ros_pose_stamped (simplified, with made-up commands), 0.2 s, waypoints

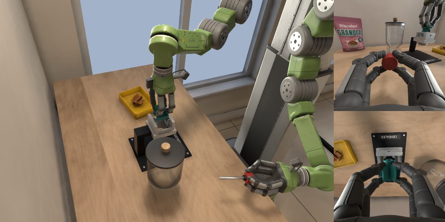R 561 58 967, 0 0 -100, 3 100 0, 12, tips 18 -14 146, 18 14 147, -18 14 146, -18 -14 146. L 389 363 869, 93 -36 0, -36 -93 0, 10, tips 20 13 145, 18 -13 146, -18 -10 145, -18 12 145. Base. Camera 848 670 1559, -34 -67 -66, -91 41 5
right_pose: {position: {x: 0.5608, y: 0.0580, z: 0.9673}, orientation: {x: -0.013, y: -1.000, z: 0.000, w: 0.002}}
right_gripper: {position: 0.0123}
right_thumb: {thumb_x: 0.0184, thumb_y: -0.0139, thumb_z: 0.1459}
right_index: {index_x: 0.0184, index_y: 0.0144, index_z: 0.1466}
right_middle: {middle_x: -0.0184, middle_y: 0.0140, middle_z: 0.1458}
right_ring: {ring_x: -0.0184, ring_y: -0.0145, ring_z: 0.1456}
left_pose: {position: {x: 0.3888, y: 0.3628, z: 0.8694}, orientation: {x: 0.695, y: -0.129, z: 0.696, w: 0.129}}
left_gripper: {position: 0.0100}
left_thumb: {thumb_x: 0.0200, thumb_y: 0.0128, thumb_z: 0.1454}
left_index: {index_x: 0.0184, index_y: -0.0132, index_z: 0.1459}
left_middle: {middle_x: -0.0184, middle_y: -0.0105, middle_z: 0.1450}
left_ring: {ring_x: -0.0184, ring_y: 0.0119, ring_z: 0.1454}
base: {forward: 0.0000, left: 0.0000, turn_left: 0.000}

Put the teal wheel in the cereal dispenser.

right_pose: {position: {x: 0.5600, y: 0.0580, z: 0.9660}, orientation: {x: -0.007, y: -1.000, z: 0.001, w: 0.002}}
right_gripper: {position: 0.0000}
right_thumb: {thumb_x: 0.0184, thumb_y: -0.0018, thumb_z: 0.1408}
right_index: {index_x: 0.0184, index_y: -0.0065, index_z: 0.1371}
right_middle: {middle_x: -0.0184, middle_y: -0.0043, middle_z: 0.1377}
right_ring: {ring_x: -0.0184, ring_y: 0.0031, ring_z: 0.1378}
left_pose: {position: {x: 0.3887, y: 0.3629, z: 0.8695}, orientation: {x: 0.694, y: -0.129, z: 0.696, w: 0.129}}
left_gripper: {position: 0.0000}
left_thumb: {thumb_x: 0.0180, thumb_y: -0.0047, thumb_z: 0.1372}
left_index: {index_x: 0.0184, index_y: 0.0149, index_z: 0.1308}
left_middle: {middle_x: -0.0184, middle_y: 0.0147, middle_z: 0.1309}
left_ring: {ring_x: -0.0184, ring_y: -0.0145, ring_z: 0.1313}
base: {forward: 0.0001, left: 0.0001, turn_left: 0.000}
